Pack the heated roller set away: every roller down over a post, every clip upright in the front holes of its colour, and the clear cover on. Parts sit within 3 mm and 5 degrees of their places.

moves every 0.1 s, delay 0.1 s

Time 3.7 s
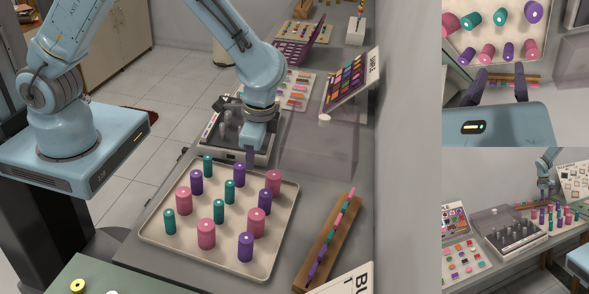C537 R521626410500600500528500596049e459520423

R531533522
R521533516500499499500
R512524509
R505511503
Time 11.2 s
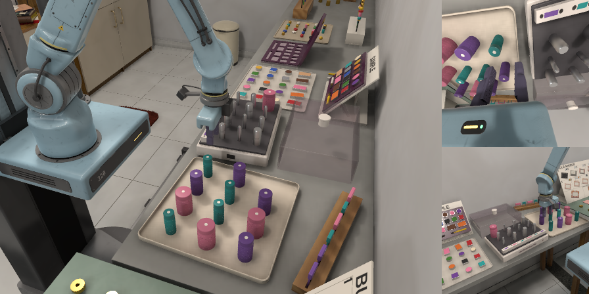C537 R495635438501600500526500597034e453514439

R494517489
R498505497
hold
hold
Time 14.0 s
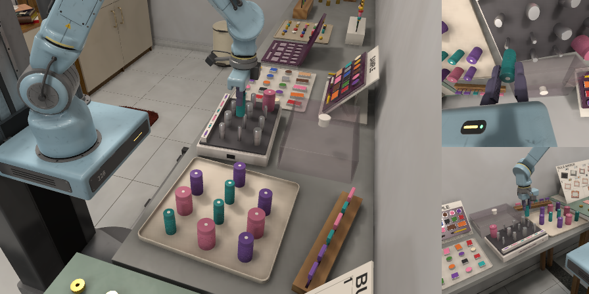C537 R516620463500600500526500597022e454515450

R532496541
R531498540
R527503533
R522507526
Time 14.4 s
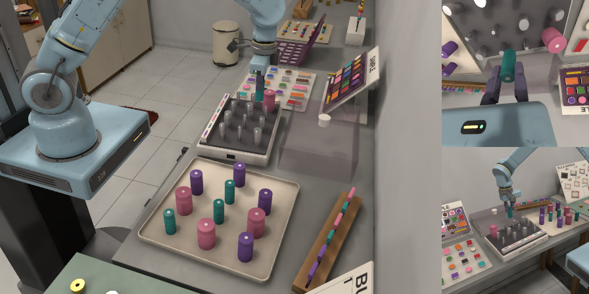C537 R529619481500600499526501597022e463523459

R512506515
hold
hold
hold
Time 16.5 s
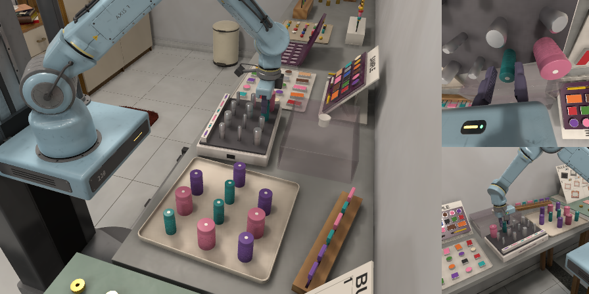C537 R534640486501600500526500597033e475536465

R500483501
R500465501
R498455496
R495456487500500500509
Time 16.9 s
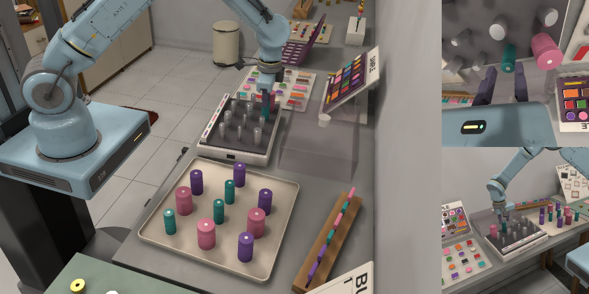C537 R534633487501600500526500596033e472533464

R489469471
R484485457
R484501451
R483510451
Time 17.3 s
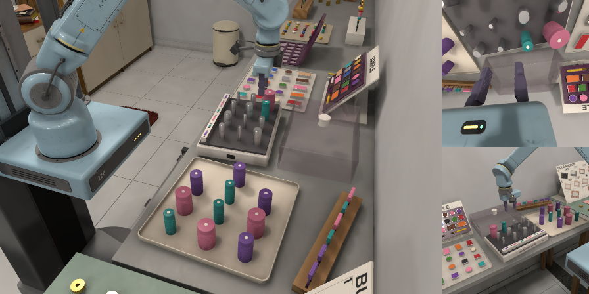C537 R530619475501600500526500596042e464523457

R483516451
R484517452
R483518452500500501500
R483519452
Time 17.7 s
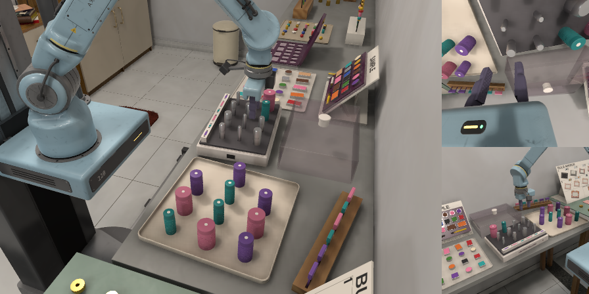C537 R522625454501600500526500597042e461520446

R484519452
R485521455
R488525466
R492527480500500500500
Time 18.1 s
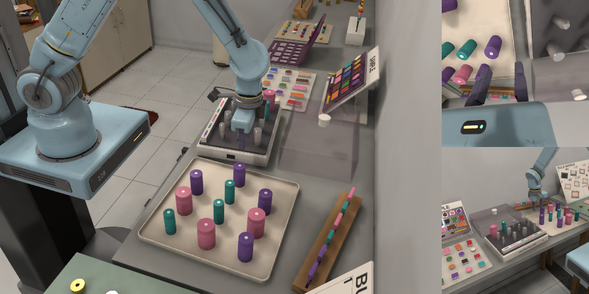C537 R515634433501600500526500597042e462521435

R496518490
hold
R500500500
hold
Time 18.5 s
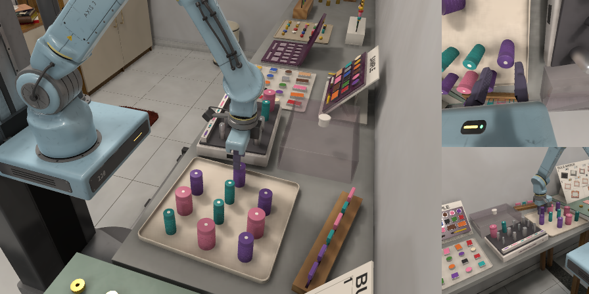C537 R513642427501600500526500597042e465524431

R500501500
R501507500
R501514500
R501520500
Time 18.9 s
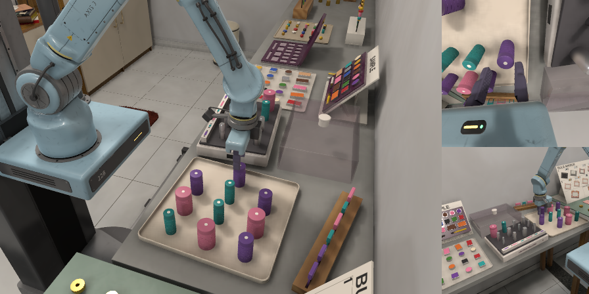C537 R513643427501600500526500597042e466525431

R500521500500500500460
R499515499500500500460
R499506499500500500460
R499501499
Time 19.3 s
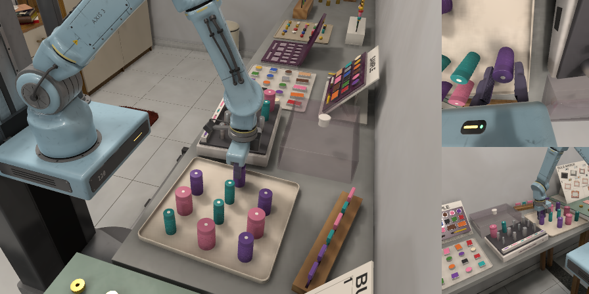C537 R513651427500600500526500597030e471530430

hold
hold
hold
hold
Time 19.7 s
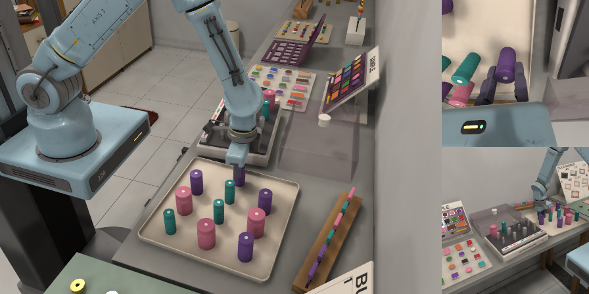C537 R513651427500600500526500597029e471530430

R501486500
R501470502
R502457506e475476503
R504453512
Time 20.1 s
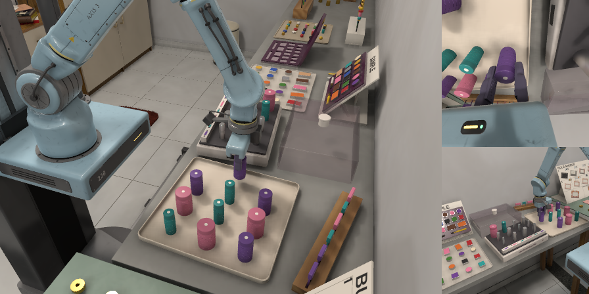C537 R513642427501600500526500597029e467526431

R507457519
R511461529
R514469536
R516478541
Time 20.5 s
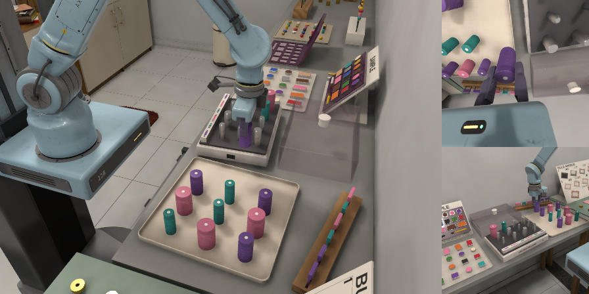C537 R517624437501600500526500597029e458517436

R517485545
R517490546
R517493546
R518496545
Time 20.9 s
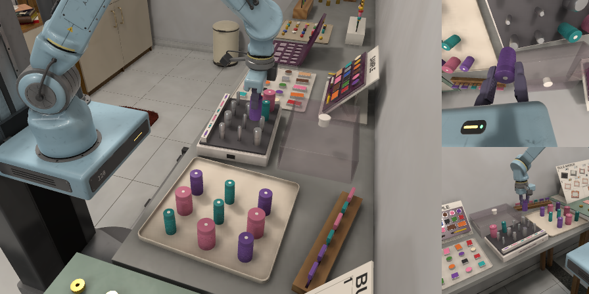C537 R524617457500600500526500597029e459518445

R515505537
R510513526
R505511513
hold
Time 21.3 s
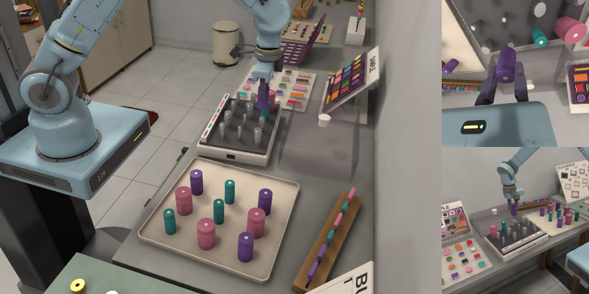C537 R530620471500600500526500597029e464523453

hold
hold
R500510500
R500519500500500499500
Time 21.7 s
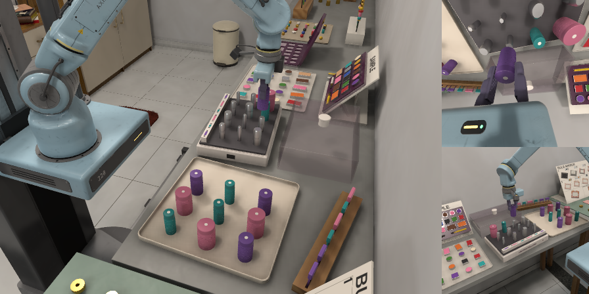C537 R530621472501600500526500597029e465523454

R500523500
R500521500
R500524500
R500528500
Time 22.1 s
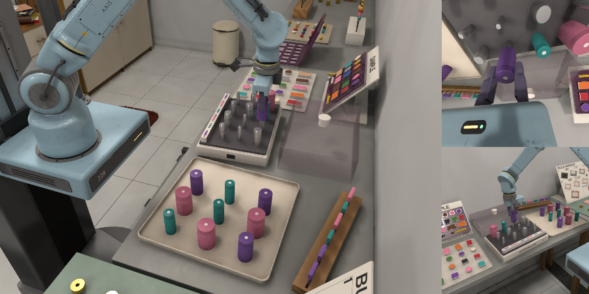C537 R530631472501600500526499597029e468527455

R500524500
R500517500
R500508500
R500503500
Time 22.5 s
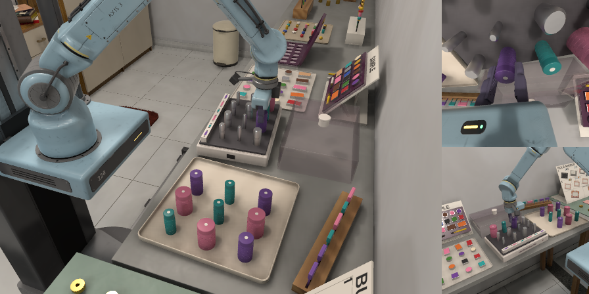C537 R530640472501600500526499597029e473531456

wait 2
R500500500499500500510
hold
R500500500500500500500
hold
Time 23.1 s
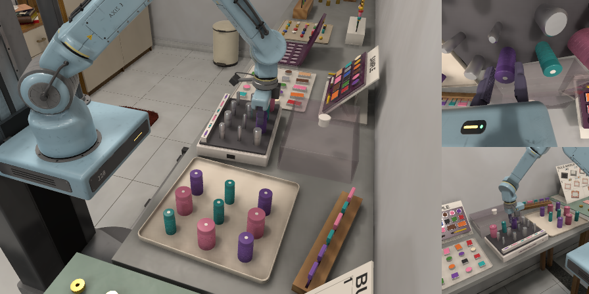C537 R530640472501600499526500597039e473532456

hold
hold
R500482501
R499463501
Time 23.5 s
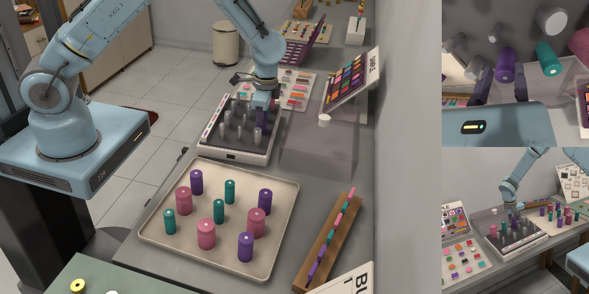C537 R530640472501600500526500597039e473532456

R492456492
R484462479500500501510
R476477467
R469493459
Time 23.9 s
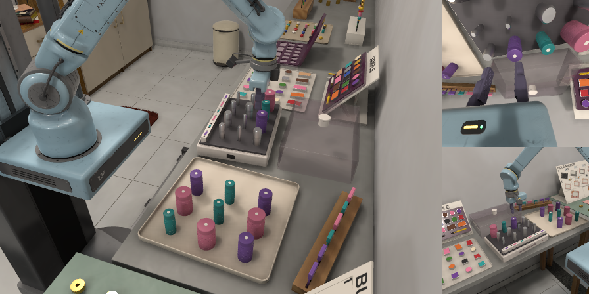C537 R527624468501600500526500597039e464522452

R467505456
R467509456
R467511456
R468512457500500500500
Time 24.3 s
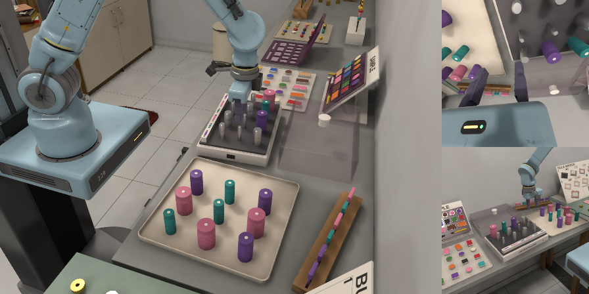C537 R513624449501600500526500597049e455515443

R468512456
R468511456
R467511456
R467511457
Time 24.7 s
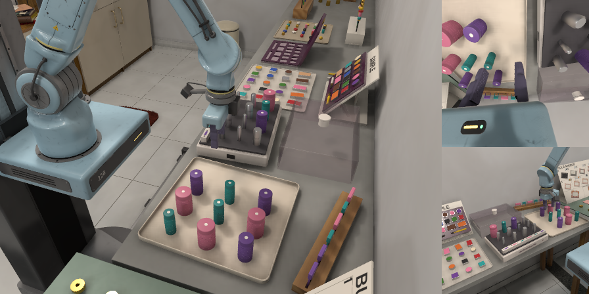C537 R499629430501600500526500597049e449512433

R468512457
R470515459
R476521468
R484525479
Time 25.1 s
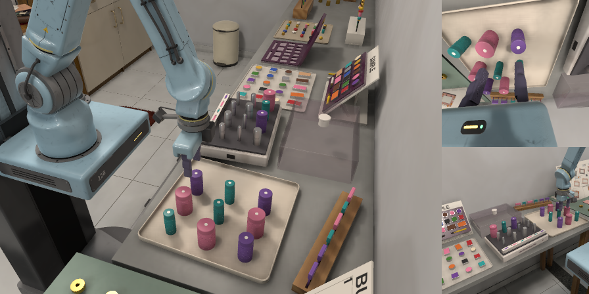C537 R484635411501600500526500597049e446512422

R492517490
R498506496
R500500500500500500500
hold
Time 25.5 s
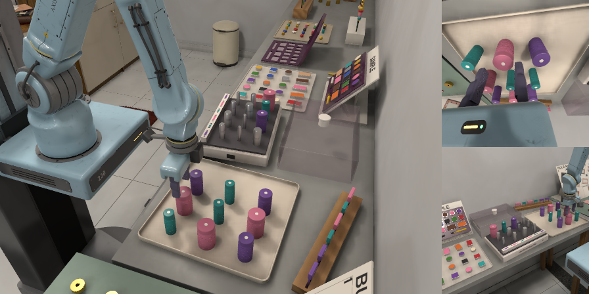C537 R480642405501600500526500597049e449516416

R500501500
R501507499
R501514498
R501520498
